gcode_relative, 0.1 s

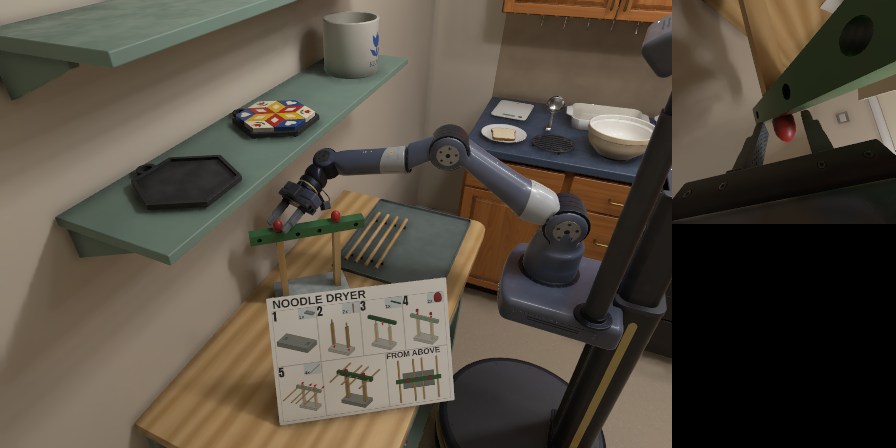R 750 321 1128, 25 85 -47, -96 28 0, 45. Base. Camera 142 1182 1865, 37 -73 -58, -90 -44 -2

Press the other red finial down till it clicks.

G91 G1 X0.0 Y-0.9 Z4.1
